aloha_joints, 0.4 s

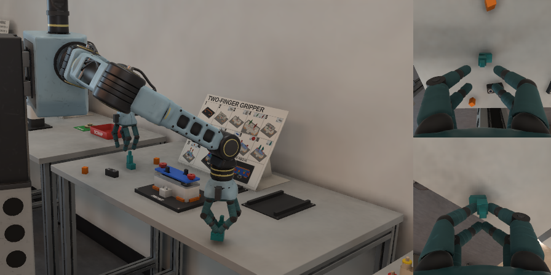R joints 69 90 -99 96 -94 60 -135, 365 -504 874, 0 0 -100, 80 -60 0, 12, tips 19 -13 130, 19 15 131, -19 6 128, -19 -6 127. L joints 82 64 -111 135 -112 74 0, 314 201 913, 0 0 -100, 27 -96 -1, 37, tips 19 27 131, 19 -27 131, -19 -26 131, -19 26 131. Torso joints 769. Base. Camera -195 -1597 1422, 41 88 -25, 91 -42 4
[1.439, 1.124, -1.932, 2.354, -1.962, 1.284, 0.006, 0.33, 0.019, 0.027, 0.131, 0.019, -0.027, 0.131, -0.019, -0.026, 0.131, -0.019, 0.026, 0.131, 1.209, 1.563, -1.724, 1.678, -1.636, 1.054, -2.364, 0.11, 0.019, -0.013, 0.130, 0.019, 0.015, 0.131, -0.019, 0.006, 0.128, -0.019, -0.006, 0.127, 0.769, 0.000, 0.000, 0.000]

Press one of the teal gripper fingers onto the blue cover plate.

[1.439, 1.124, -1.932, 2.353, -1.962, 1.283, 0.005, 0.33, 0.019, 0.027, 0.131, 0.019, -0.027, 0.131, -0.019, -0.026, 0.131, -0.019, 0.026, 0.131, 1.259, 1.465, -1.639, 1.814, -1.703, 1.208, -1.661, 0.00, 0.019, 0.001, 0.124, 0.019, -0.008, 0.119, -0.019, -0.008, 0.120, -0.019, 0.007, 0.120, 0.769, 0.000, 0.000, 0.000]
